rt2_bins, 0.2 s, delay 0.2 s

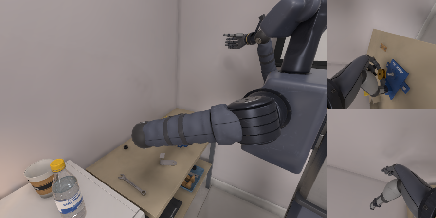R 495 -406 612, 95 30 6, 31 -91 -26, 96, tips 15 -12 123, 21 106 124, 4 106 125, -13 107 122, -28 104 102. L 516 -48 49, 49 -3 -87, 1 100 -3, 16, tips 17 -25 106, 17 -67 108, 6 -44 65, -10 -43 58, -22 -41 52. Base. Camera -45 624 603, 68 -62 -39, -67 -74 -1

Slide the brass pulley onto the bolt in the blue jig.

0 128 128 128 128 128 128 0 128 128 128 128 128 128 128 128 128 128 128 128 128 128 128 128 128 125 128 131 128 223 128 128 128 128 128 128 128 128 128 128 128 128 128 128 128 128 128 128
